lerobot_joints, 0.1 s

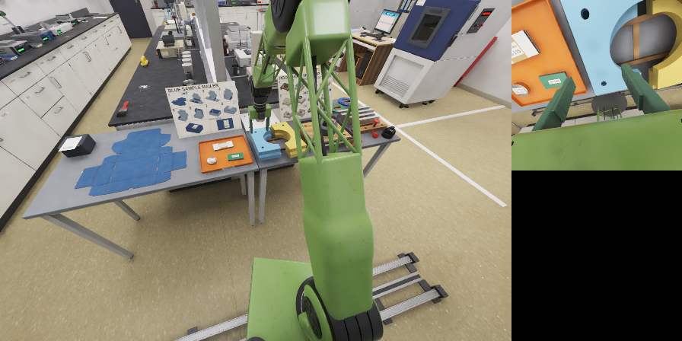R joints -19 37 101 0 42 -2, 815 255 136, 0 0 -100, 35 -94 0, 80. Torso joints 586. Base. Head 5 49. Camera 18 202 704, 66 6 -75, 9 -100 0
{"j1.pos": -18.6, "j2.pos": 37.2, "j3.pos": 100.6, "j4.pos": 0.0, "j5.pos": 42.5, "j6.pos": -1.7, "grip.pos": 77, "t1.pos": 585.7, "forward.pos": 0.0, "left.pos": 0.0, "turn_left.pos": 0.0, "pan.pos": 5.2, "tilt.pos": 48.7}

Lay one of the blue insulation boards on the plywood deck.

{"j1.pos": -18.7, "j2.pos": 37.6, "j3.pos": 99.8, "j4.pos": -0.1, "j5.pos": 42.4, "j6.pos": -1.8, "grip.pos": 77, "t1.pos": 585.8, "forward.pos": 0.1, "left.pos": -0.1, "turn_left.pos": 0.0, "pan.pos": 5.2, "tilt.pos": 48.7}
